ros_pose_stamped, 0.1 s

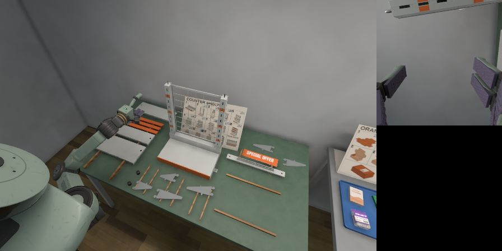R 791 107 1139, 100 -2 -9, -8 16 -98, 100. Base. Camera 140 -499 1796, 64 31 -70, 41 -91 -2
pose: {position: {x: 0.7911, y: 0.1073, z: 1.1386}, orientation: {x: -0.473, y: 0.566, z: -0.445, w: 0.508}}
gripper: {position: 0.0998}
base: {forward: 0.0000, left: 0.0000, turn_left: 0.000}

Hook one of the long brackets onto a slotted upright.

pose: {position: {x: 0.7780, y: 0.0680, z: 1.1087}, orientation: {x: -0.419, y: 0.660, z: -0.368, w: 0.504}}
gripper: {position: 0.0638}
